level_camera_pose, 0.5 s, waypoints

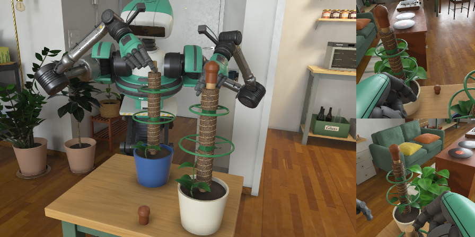R -73 113 886, 64 76 6, 8 1 -100, 9, tips 16 29 124, 16 61 125, 7 45 63, -10 43 57, -21 42 52. L 73 178 890, -49 87 0, 0 0 100, 42, tips 15 -7 125, 15 -86 126, 7 -43 74, -10 -40 66, -21 -39 60. Base. Camera 516, 1 30 95, 100 -4 0
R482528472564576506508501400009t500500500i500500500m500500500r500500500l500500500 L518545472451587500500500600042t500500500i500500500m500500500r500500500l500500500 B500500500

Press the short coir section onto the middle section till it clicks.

R482531472564576506508501400000t500507499i501494499r499499500l500499500 L518544473451587499500501600043m500499500
